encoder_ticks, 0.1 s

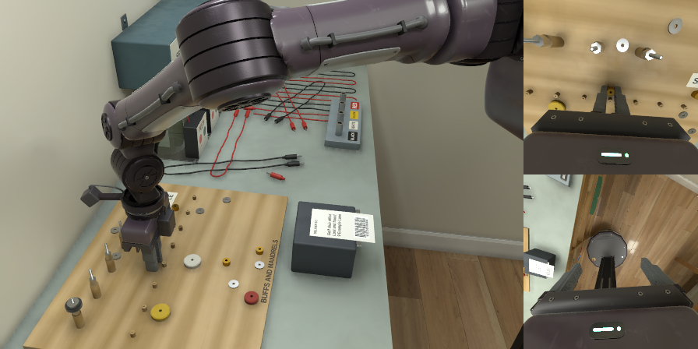R joints 157 23 -123 137 -43 40 -157, 299 -67 323, 0 0 -100, 0 -100 0, 110. L joints 86 99 -123 82 -53 6 139, 249 630 21, 0 0 -100, 90 -43 0, 13. Torso joints 831. Base. Camera -377 631 635, 78 -25 -58, -30 -95 1
3832,2305,647,3605,1560,2499,262,110,3025,3176,650,2979,1441,2111,3630,13,831,0,0,2048

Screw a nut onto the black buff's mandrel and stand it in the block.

3831,2305,646,3603,1560,2500,260,110,3025,3174,648,2979,1446,2113,3632,0,831,0,0,2048
